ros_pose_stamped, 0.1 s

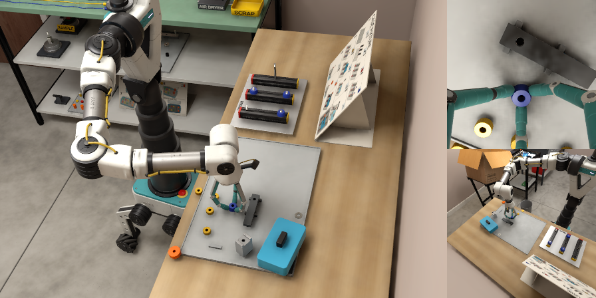R 506 -362 20, 0 0 -100, 10 -100 0, 21, tips 0 -17 198, 15 9 198, -15 8 199. Base. Camera 1021 -1274 1375, -34 60 -72, 91 40 -9
pose: {position: {x: 0.5063, y: -0.3624, z: 0.0203}, orientation: {x: -0.999, y: -0.050, z: 0.001, w: 0.002}}
gripper: {position: 0.0209}
thumb: {thumb_x: 0.0000, thumb_y: -0.0169, thumb_z: 0.1982}
index: {index_x: 0.0146, index_y: 0.0086, index_z: 0.1984}
middle: {middle_x: -0.0146, middle_y: 0.0081, middle_z: 0.1988}
base: {forward: 0.0000, left: 0.0000, turn_left: 0.000}

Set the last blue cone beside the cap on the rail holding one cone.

pose: {position: {x: 0.5062, y: -0.3616, z: 0.0418}, orientation: {x: -0.999, y: -0.050, z: 0.001, w: 0.002}}
gripper: {position: 0.0064}
thumb: {thumb_x: 0.0000, thumb_y: -0.0026, thumb_z: 0.1937}
index: {index_x: -0.0040, index_y: -0.0028, index_z: 0.1909}
middle: {middle_x: 0.0045, middle_y: -0.0030, middle_z: 0.1912}
base: {forward: 0.0000, left: -0.0001, turn_left: 0.000}
